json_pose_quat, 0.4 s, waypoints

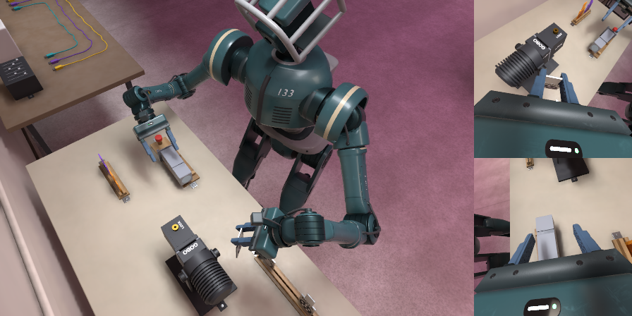R 382 -224 126, 18 74 -65, 97 -24 1, 76. L 482 194 231, 28 -69 -67, -93 -36 -1, 27. Base. Camera 751 418 1008, -46 -39 -79, -65 76 0
{"right": {"position": [0.382, -0.224, 0.126], "rotation": [0.256, -0.713, -0.563, -0.331], "gripper": 0.076}, "left": {"position": [0.482, 0.194, 0.231], "rotation": [0.226, 0.752, -0.518, 0.340], "gripper": 0.027}, "base": [0.000, 0.000, 0.000]}

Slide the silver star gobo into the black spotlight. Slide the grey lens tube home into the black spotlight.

{"right": {"position": [0.350, -0.242, 0.118], "rotation": [0.258, -0.713, -0.558, -0.337]}, "left": {"position": [0.498, 0.137, 0.267], "rotation": [0.294, 0.623, -0.671, 0.276], "gripper": 0.000}}
